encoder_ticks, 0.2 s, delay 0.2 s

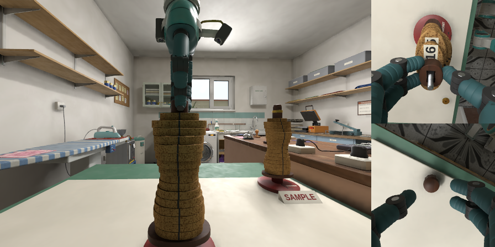R joints 106 107 -99 139 91 -69 -68, 320 -335 72, -2 1 -100, -51 86 2, 39, tips 0 -29 146, 12 28 147, -12 27 147. L joints 144 46 -95 100 125 -81 78, 411 2 269, 0 1 -100, -100 0 0, 19, tips 0 18 146, 12 -18 146, -12 -19 147. Torso joints 426. Base. Head -1 0. Camera 192 -1 233, 100 -2 0, -2 -100 0
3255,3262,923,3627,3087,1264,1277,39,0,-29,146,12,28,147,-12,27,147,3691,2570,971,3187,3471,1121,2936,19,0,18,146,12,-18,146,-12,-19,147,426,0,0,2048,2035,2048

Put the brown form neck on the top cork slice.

3255,3262,923,3626,3087,1264,1276,39,0,-28,146,12,27,147,-12,27,147,3689,2568,971,3188,3468,1125,2938,5,0,14,144,12,-15,145,-12,-15,145,426,0,0,2048,2035,2047
